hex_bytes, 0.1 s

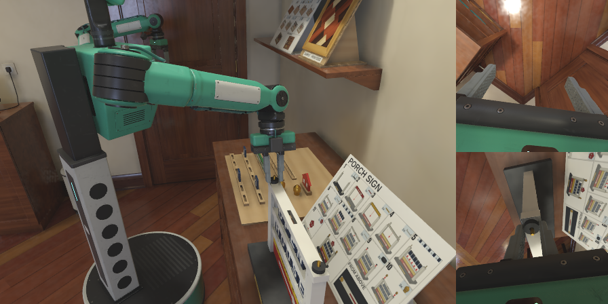R 104 427 697, 3 96 -26, 99 0 12, 23. L -377 272 1685, 0 100 0, -67 0 74, 110. Base. Camera 705, -2 44 90, 100 5 0

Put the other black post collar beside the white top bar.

7FB8038007F3808803A7D800800800800800800000800800800
